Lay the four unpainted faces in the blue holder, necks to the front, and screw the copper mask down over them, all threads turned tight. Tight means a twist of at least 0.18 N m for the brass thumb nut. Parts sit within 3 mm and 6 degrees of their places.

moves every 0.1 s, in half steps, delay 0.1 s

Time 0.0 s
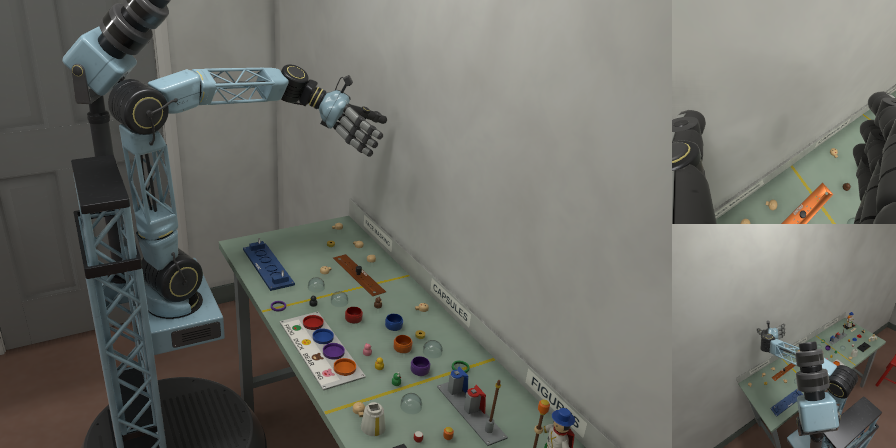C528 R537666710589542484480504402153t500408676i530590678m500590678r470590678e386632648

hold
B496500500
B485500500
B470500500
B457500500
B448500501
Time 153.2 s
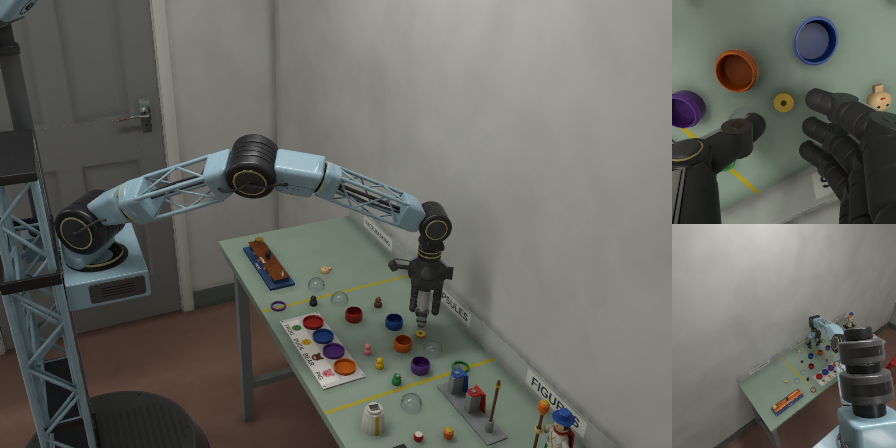C528 R569761617500600501524499597036t500469676i530529678m500529678r470529678e459654610

hold
R500500500
R500508500
R498522501e504516483
R498538504e507528472
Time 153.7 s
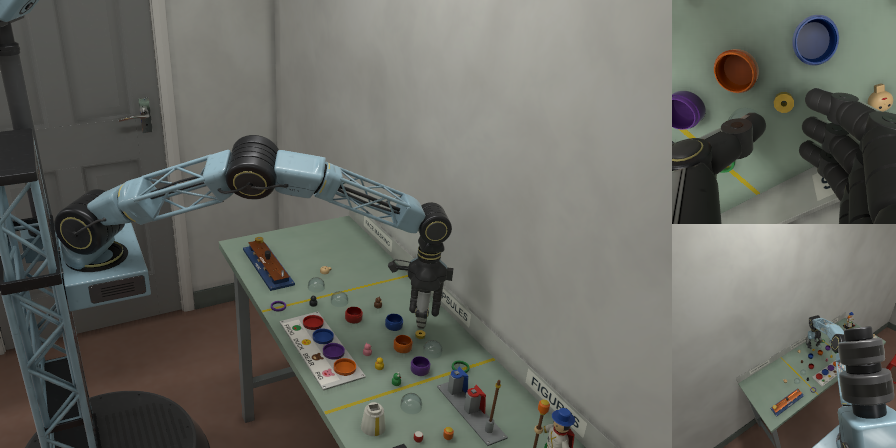C528 R569763617501600501524499597036t500469676i530529678m500529678r470529678e460655610

R497548502501498502500e507534472
R498548504e508536474
R499542503e506532475
R498530501e504524479
R499520498e501518483
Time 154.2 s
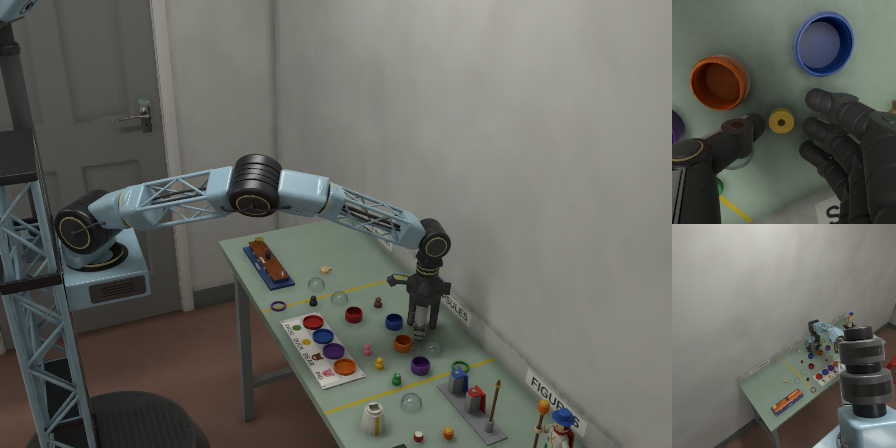C528 R568774618500600501523499597036t500469676i530529678m500529678r470529678e462663603

R500512500e500512488
hold
hold
Ri500499500m500499500r500499500
Rt500504500i500496500m500495500r500496500
Rt500505500i500495500m500494500r500495500
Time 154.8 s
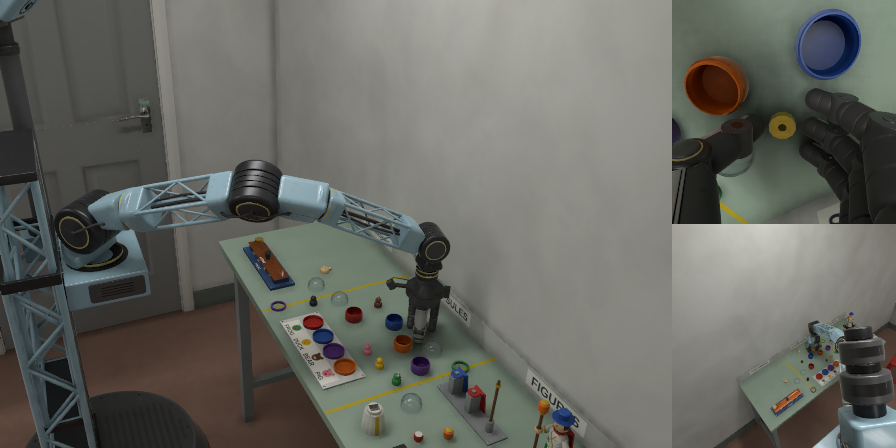C528 R568776618500600501523499597036t500469676i530529678m500529678r470528678e462666601

Ri500495500m500494500r500495500
Rt500505500i500495500m500494500r500495500
Rt500505500i500495500m500494500r500495500
Rt500505500i500495500m500494500r500495500
Rt500501500i500494500m500499500r500495500
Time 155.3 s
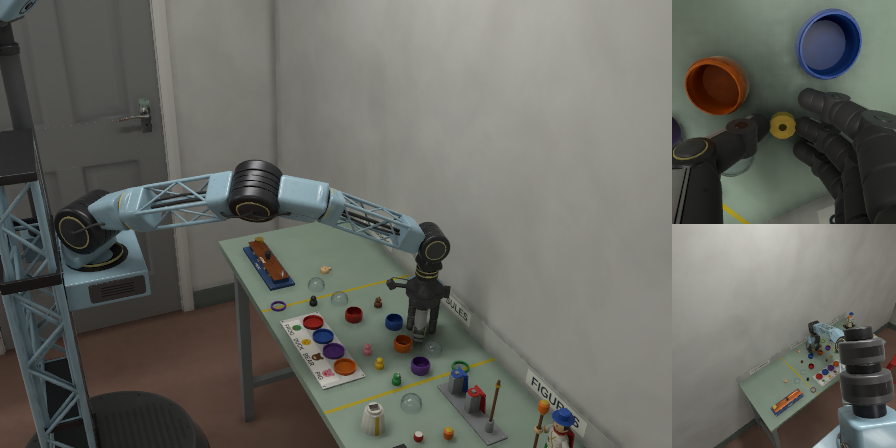C528 R568776618500600501523499597024t500474676i530521678m500521679r470521678e462666601

Ri500494500r500495500
Ri500494500m500500499r500495500
Ri500494500r500494500
Ri500494500r500494500
Ri500494500r500494500
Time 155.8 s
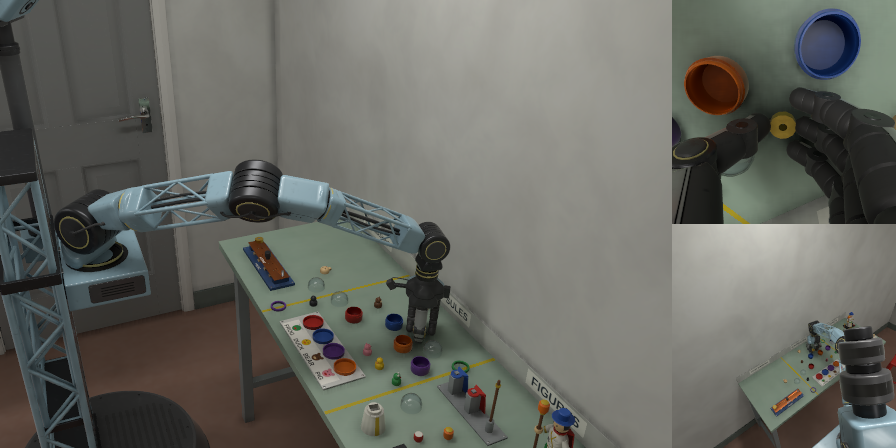C528 R568776618500600501523499597024t500474676i530513678m500522679r470514678e462666601

Ri500494500r500494500
Rt500503499i500499499m500498499r500499499
Rt500506499i500499499m500496499r500499499
Rt500509497i500499498m500495498r500499498
hold
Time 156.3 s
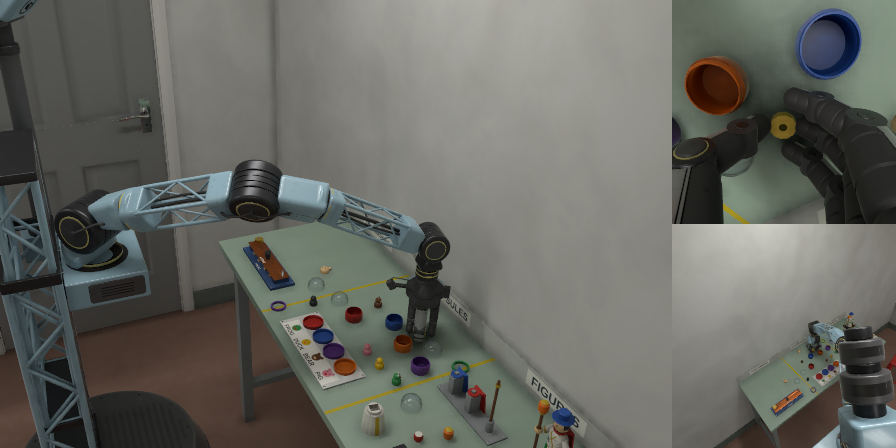C528 R568776618500600501523499597023t500475676i530508678m500521678r470509678e462666601

Ri500498499m500493498r500498499
hold
hold
R500492500
R498478501e494494490
R493456504499490498500e486484478
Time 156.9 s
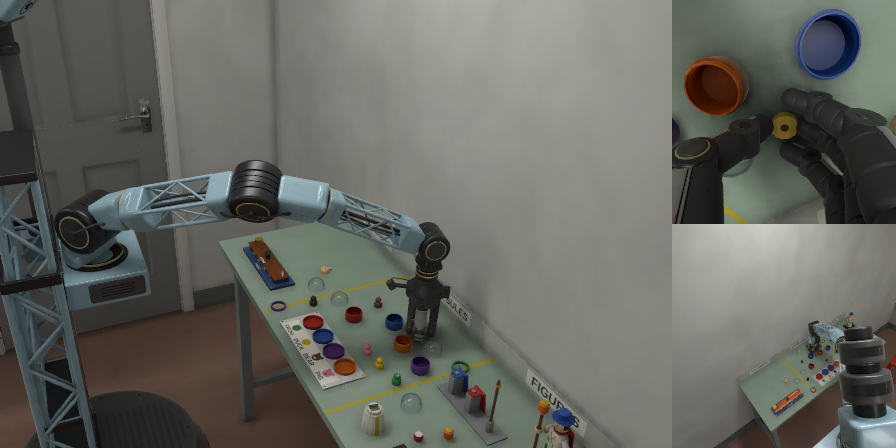C528 R568776618500600501523499597022t500478675i530506676m500522679r470507676e462666601

R486442508501478497500
R473444517499458491500
R459456525495438484500
R451466528493430476500
R453474527489432471500
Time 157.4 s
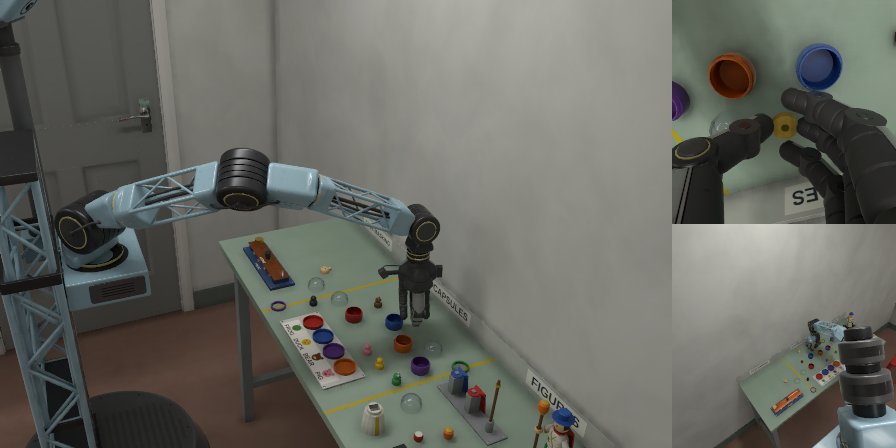C528 R563763621507600500493501600022t500478675i530506676m500523679r470507676e454654594

R455480525486434469500
R453482527483434468500
R451486528479434470500
R453488527477434474500
R454488528474434481500e461442524
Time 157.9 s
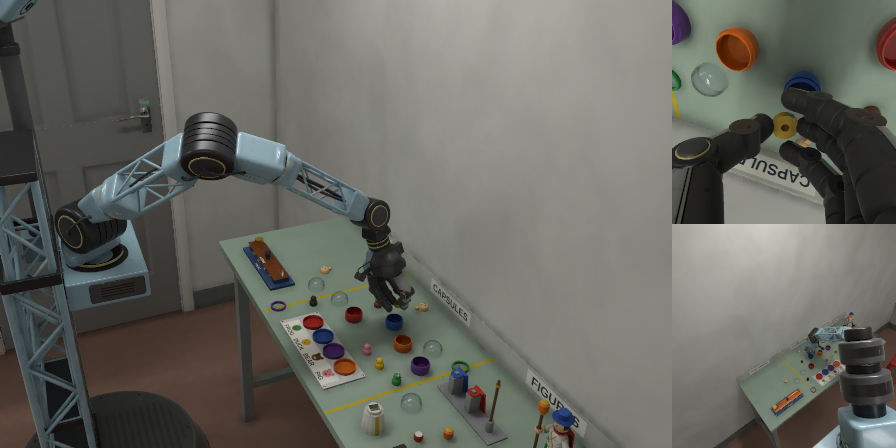C528 R551758628536593498438525575022t500478675i530506676m500523679r470507676e437632589

R454488528471434487500t500505499m500491497
R453488531469432495500
R452492529468432501500
R454492528469432503500
R454492528469432503500
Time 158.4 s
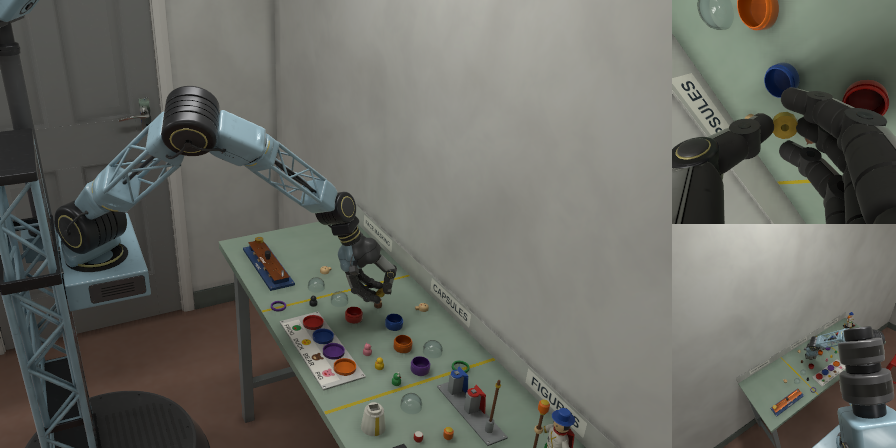C528 R539755637546589500412545515022t500478675i530506676m500522679r470507676e429621593

R454492528469432503500
R453494531469432503500
R453494531469432500500
R453494531469432500500
R454496528469430500500
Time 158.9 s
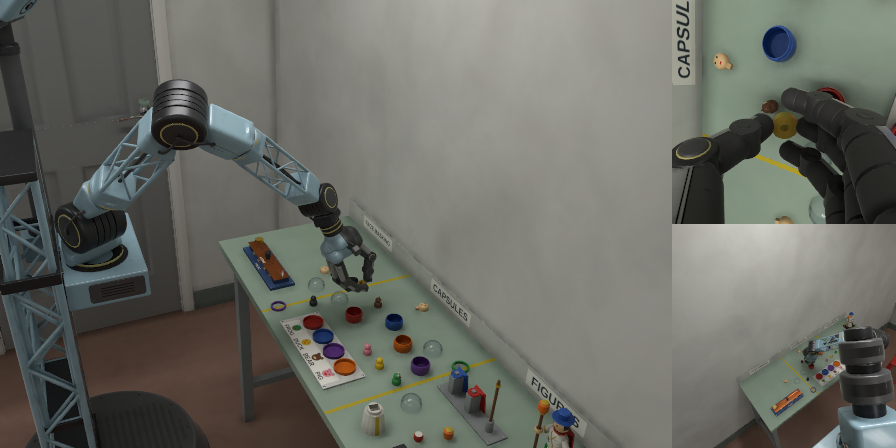C528 R526753645545590502425538447022t500478675i530506676m500522679r470507676e423617592

R454496528471430502500
R454496528471432502500
R453498531471432499500
R453498531471430499500
R452498529471430499500
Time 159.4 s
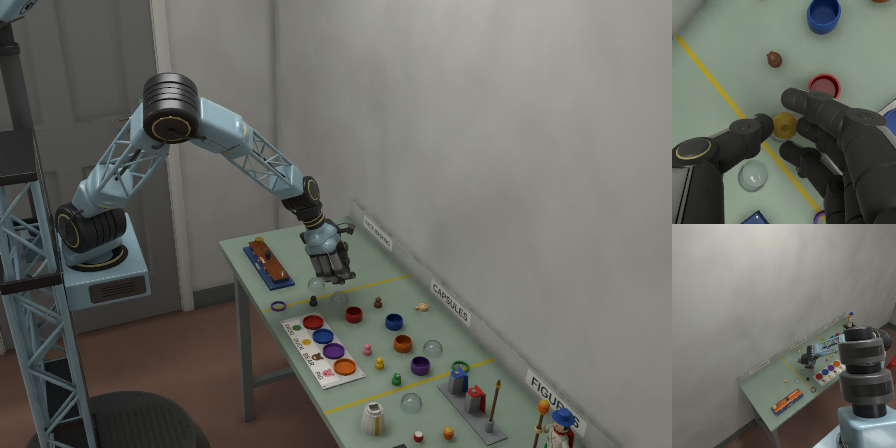C528 R513752653543590504475516405022t500478675i530506676m500522679r470507676e419613592

R452498529471430499500
R455500530470430497500e490494499
R455500530472430496500e490494499
R452500529473430498500e489492502
R453500531472430501500e492494502
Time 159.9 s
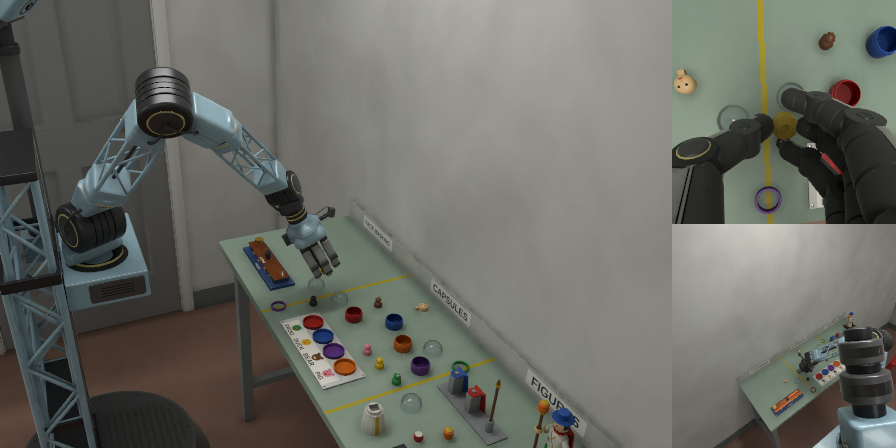C528 R501752661542590507539488409022t500478675i530506676m500522679r470507676e416611592

R455502530472432501500e499502494
R460502527475436506500e509516476
R464502522478442511500e516524472
R467502523481444514500e521528473
R468502524482446516500e528534473
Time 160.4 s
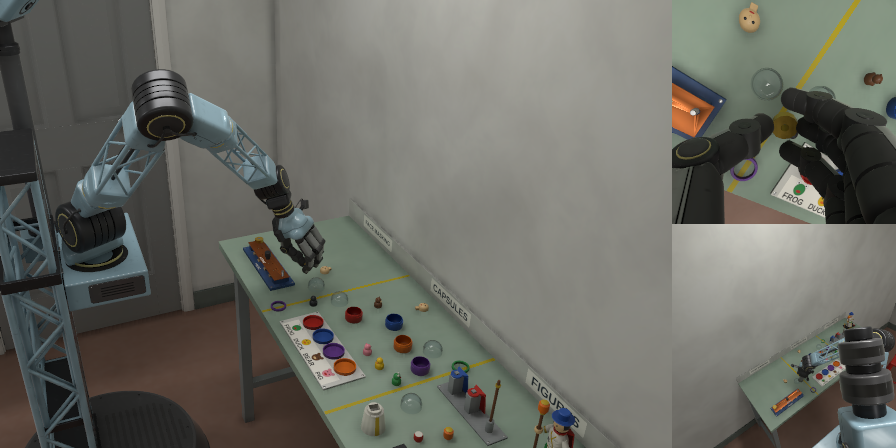C528 R489752668535593508584473453022t500478675i530506676m500522679r470507676e416612590

R470502523481448519500
R468504524483444522500
R466504525484438524500
R462508526487434524500
R461510529488432522500
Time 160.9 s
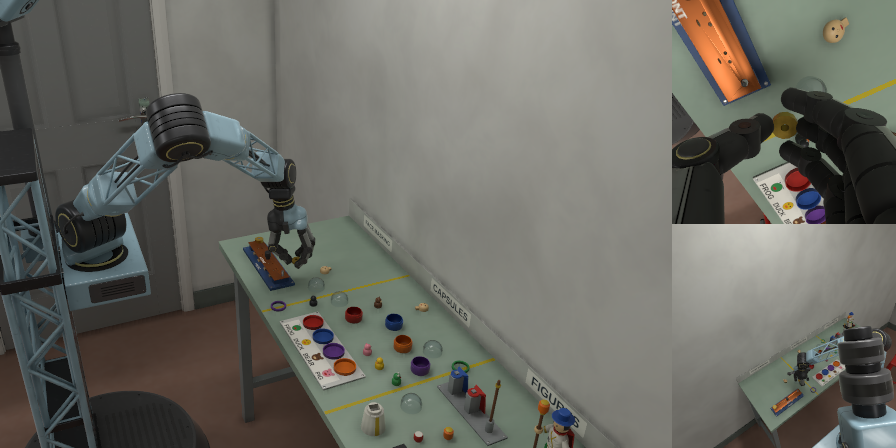C528 R480753674515599505599485506022t500478675i530506676m500522679r470507676e426623583

R463514527492434517500
R468518524495442510500
R477526516499462506500
R490532506
R498524501500498500500
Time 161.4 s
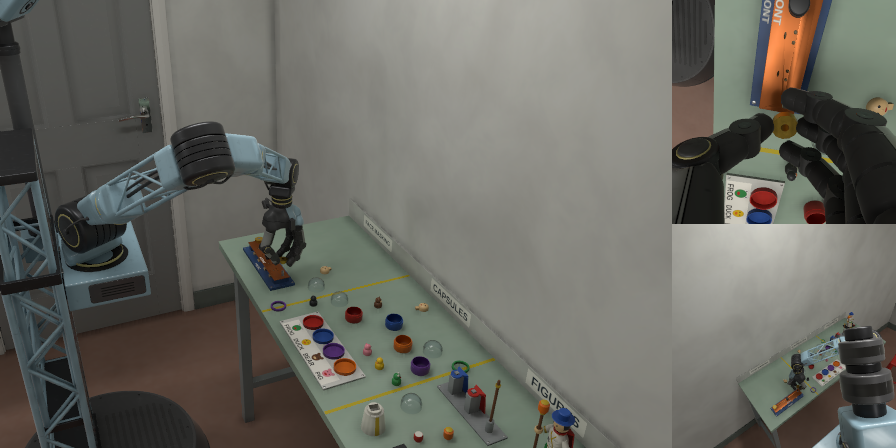C528 R471758681500600501583499556022t500478675i530506676m500522679r470507676e437636582

R500510500
hold
hold
R503510501
R504522502
